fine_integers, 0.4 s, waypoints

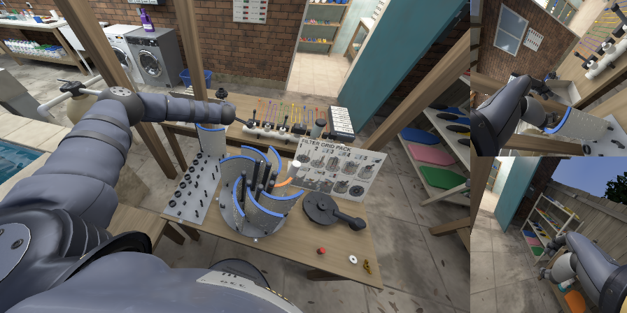R 614 -681 1093, 45 -21 -87, 70 -52 49, 34, tips 15 22 124, 23 72 126, 6 72 125, -10 40 66, -21 39 59. L 725 262 1087, 29 36 -89, -95 -1 -31, 34, tips 15 -22 124, 24 -71 126, 6 -71 126, -10 -40 66, -22 -39 59. Base. Head 18 51. Camera 123 23 1583, 60 19 -78, 31 -95 0
61436,-68136,109274,23930,12423,4412,3410,1498,2247,12450,2346,7163,12588,637,7152,12534,-1017,4030,6579,-2125,3938,5909,72526,26197,108698,-19488,18134,557,3415,1472,-2184,12440,2410,-7098,12563,612,-7100,12553,-997,-3997,6573,-2151,-3942,5925,0,0,0,3139,8885

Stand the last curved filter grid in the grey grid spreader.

61427,-68158,109292,23934,12417,4415,3413,1487,2258,12450,2382,7173,12596,632,7098,12540,-1023,4032,6543,-2162,3946,5830,73129,38084,105002,-18793,19728,3893,3453,1486,-2126,12430,2416,-7095,12560,617,-7094,12549,-1001,-3988,6571,-2126,-3941,5898,3,0,-1,3134,8884
